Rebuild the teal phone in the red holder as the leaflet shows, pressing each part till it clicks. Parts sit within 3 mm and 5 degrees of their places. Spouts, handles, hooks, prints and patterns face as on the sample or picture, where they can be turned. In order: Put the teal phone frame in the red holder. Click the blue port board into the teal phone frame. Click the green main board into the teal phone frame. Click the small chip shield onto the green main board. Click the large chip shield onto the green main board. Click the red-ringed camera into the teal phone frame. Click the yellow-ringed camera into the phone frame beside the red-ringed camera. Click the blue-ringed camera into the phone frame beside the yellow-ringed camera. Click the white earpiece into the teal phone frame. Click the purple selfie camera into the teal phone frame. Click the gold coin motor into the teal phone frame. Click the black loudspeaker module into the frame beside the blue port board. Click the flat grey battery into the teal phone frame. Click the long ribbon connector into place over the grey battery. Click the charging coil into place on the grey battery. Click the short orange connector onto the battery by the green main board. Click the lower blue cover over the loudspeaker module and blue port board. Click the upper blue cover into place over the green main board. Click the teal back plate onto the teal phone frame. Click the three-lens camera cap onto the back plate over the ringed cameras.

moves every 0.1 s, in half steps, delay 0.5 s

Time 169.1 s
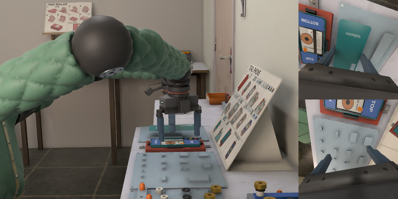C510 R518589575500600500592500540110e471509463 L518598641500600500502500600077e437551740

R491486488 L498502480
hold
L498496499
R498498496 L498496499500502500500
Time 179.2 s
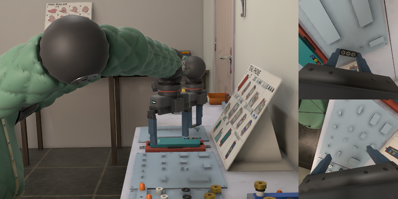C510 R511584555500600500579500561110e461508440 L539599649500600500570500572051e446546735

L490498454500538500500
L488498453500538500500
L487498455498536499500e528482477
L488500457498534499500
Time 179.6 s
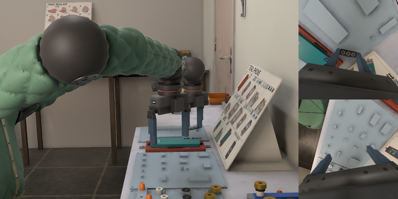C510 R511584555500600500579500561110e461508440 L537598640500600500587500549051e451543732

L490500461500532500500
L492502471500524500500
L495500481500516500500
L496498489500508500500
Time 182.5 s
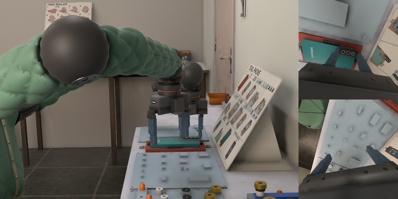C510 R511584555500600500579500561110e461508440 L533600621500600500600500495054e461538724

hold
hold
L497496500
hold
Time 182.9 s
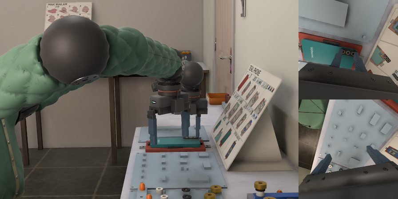C510 R511584555500600500579500561110e461508440 L533600621500600500600500495024e461538724

hold
hold
L498502499
L498508499
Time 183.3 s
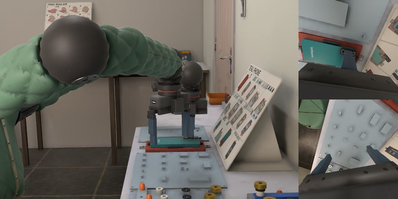C510 R511584555500600500579500561110e461508440 L533600621500600500600500495000e461538724

L498514499
L498520499
L498520499
hold
hold
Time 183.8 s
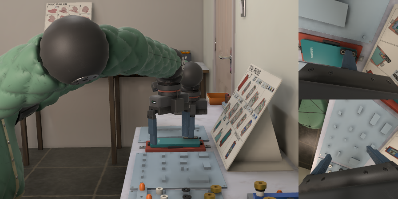C510 R511584555500600500579500561110e461508440 L533601621500600500600500495000e461538724

L498502499
L496484502499498502540e502494497
L486458517500488500540e485492509
L476438537501478498540e468496521
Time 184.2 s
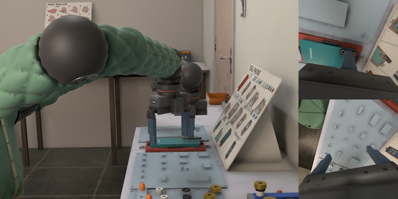C510 R510583555500600500579500561110e461508440 L533601621501600500600499495000e461538724

L467444553500470500540
L465458561500466500540
L466476567500462500540
L467488565500462500524
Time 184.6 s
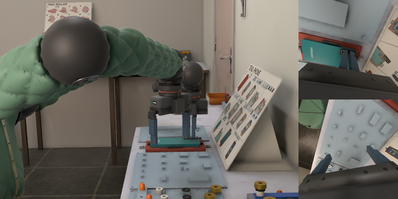C510 R511584555499600500579501561110e462509440 L533599622500600500600500497017e460538724

L465492564500464500500
L465490564502464501500
L465482564502464501500
L467476558500466500500
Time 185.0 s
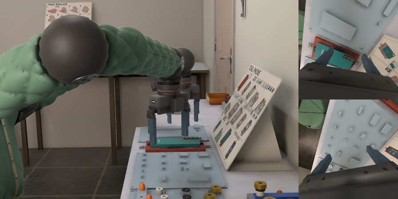C510 R510583555500600500579500561110e461508440 L526589634500600500598500521097e450541732

L476476540500476500500
L485480526502486501500
L493488512502494501500
hold
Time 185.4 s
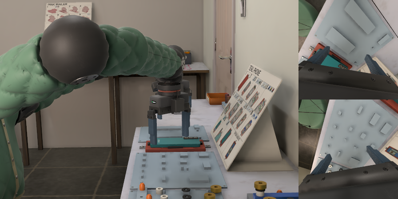C510 R511584555500600500579500561110e461509440 L519588649500600500588500547110e437550740

hold
hold
hold
hold
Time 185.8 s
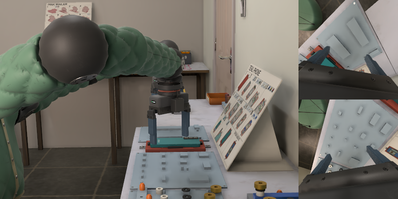C510 R511584555500600500579500561110e461509440 L515584657500600500579500561110e429556744

hold
hold
hold
hold
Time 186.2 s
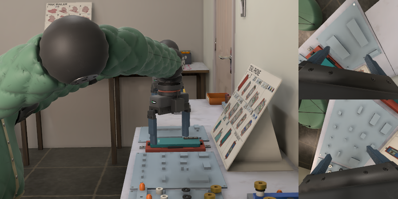C510 R511584555500600500579500561110e461509440 L515584657500600500579500561110e428556744

hold
hold
hold
hold
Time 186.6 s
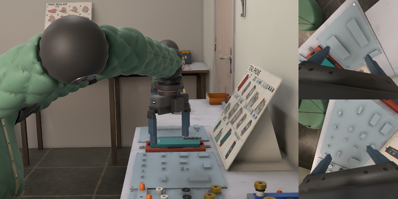C510 R511584555500600500579500561110e461509440 L515584657500600500579500561110e428556744

done
